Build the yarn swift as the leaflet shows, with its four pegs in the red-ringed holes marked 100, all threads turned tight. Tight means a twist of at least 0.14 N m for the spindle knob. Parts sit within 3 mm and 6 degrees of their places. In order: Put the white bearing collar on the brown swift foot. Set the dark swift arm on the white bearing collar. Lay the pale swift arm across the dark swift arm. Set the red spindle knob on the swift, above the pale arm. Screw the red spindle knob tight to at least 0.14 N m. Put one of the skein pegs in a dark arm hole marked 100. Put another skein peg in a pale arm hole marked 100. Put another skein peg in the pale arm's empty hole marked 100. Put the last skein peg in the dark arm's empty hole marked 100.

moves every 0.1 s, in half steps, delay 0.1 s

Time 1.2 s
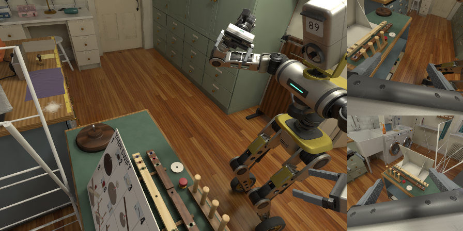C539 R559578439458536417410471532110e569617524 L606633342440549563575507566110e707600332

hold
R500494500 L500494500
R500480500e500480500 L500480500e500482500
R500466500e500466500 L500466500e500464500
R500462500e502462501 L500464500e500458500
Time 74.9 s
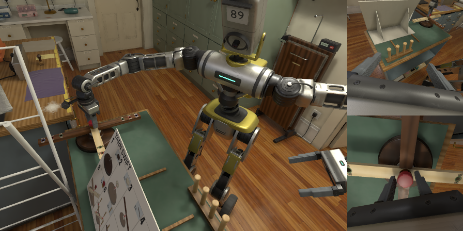C539 R417669436501600500416501554044e457619495 L597625342414549515521507597110e685592393

R500500500499386502500
R500500500500386500500
R500500500500386500500
R500500500500386500500
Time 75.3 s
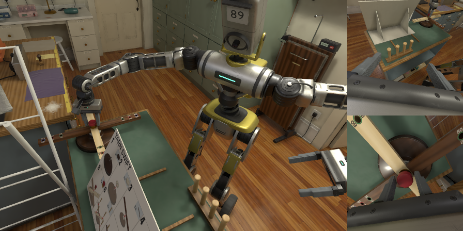C539 R417669436500600500404500474044e457618496 L597625342414549515521507597110e685592393

R500500500500386500500
R500500500500386500500
R500500500500386500500
R500500500500386500500
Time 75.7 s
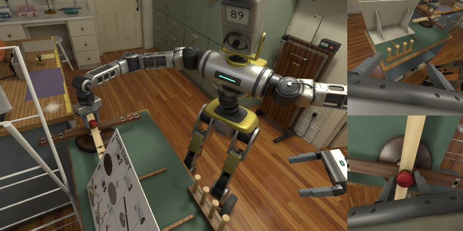C539 R417669436500600500446500416044e456617496 L597625342414549515521507597110e685592393

R500500500500386500500
R500500500500386500500
R500500500500388500500
R500500500500400500500
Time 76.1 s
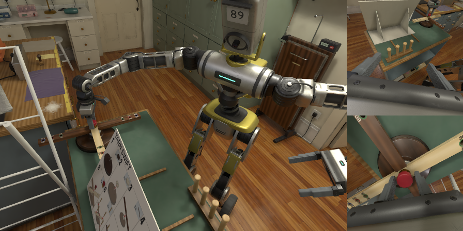C539 R417669436500600500525500403044e456617496 L597625342414549515521507597110e685592393

R500500500500416500500
R500500500500450500500
R500500500500482500500
hold
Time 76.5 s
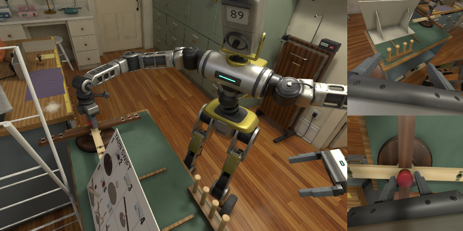C539 R417669436500600500569500427044e456616496 L597625342414549515521507597110e685592393

R500500500500500500484
hold
hold
hold
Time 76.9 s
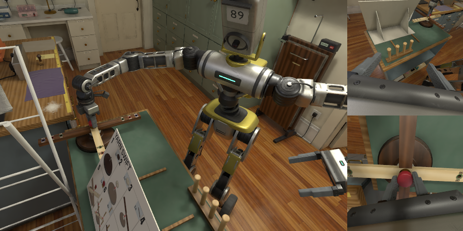C539 R417669436500600500569500427034e456616496 L597625342414549515521507597110e685592393

R500500500500508500500
R500500500500546500492
R500500500500588500500
R500500500500610500500
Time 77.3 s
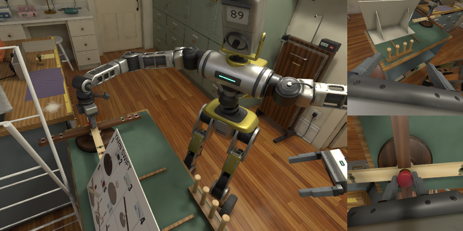C539 R417669436500600500551500414034e456617496 L597625342414549515521507597110e685592393

R500500500500614500500
R501500498500614500500
R501500498500612500500
R501500498500612500500
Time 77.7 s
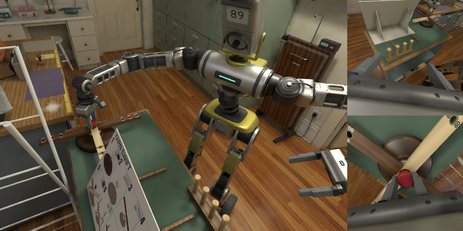C539 R417669436500600500462500408034e456618496 L597625342414549515521507597110e685592393

R501500498500614500500e500498500
R501500498500614500500
R501500498500614500500
R501500498500614500500
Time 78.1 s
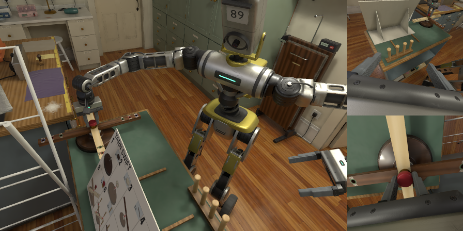C539 R417669436500600500410500456034e456617496 L597625342414549515521507597110e685592393

R500500497500614500500
R500500497498612499500
R500500497498612499500
R500500497500614500500
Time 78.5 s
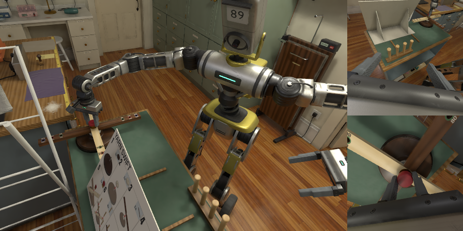C539 R417669436500600500407500537034e457618496 L597625342414549515521507597110e685592393

R500500497500614500500
R498500499500614500500
R498500499500608500500
R498500499500582500500
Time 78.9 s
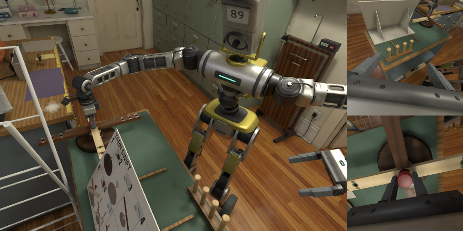C539 R417669436501600500472500596034e457620495 L597625342414549515521507597110e685592393

R498500499499552502500
R501500498500526500500
hold
R501500498500504500500
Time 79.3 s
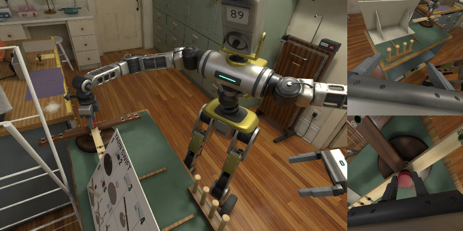C539 R417669436500600500494500600034e457620495 L597625342414549515521507597110e685592393

hold
hold
R501500498500526500500
R501500498500550500500
R501500498500552500500
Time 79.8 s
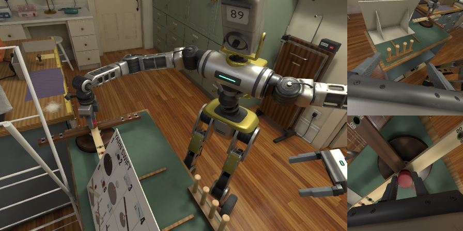C539 R417669436500600500506500600035e457620495 L597625342414549515521507597110e685592393

R500500500498542499500
R498500499498524499500
R498500499500512500500
hold
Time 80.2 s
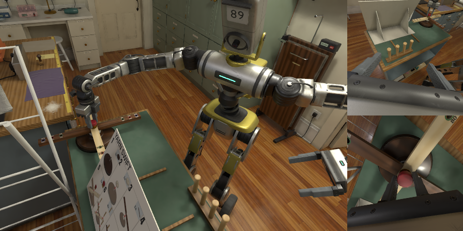C539 R417669436501600500528500596034e457620495 L597625342414549515521507597110e685592393

hold
R498500499500502500517
hold
R500500500
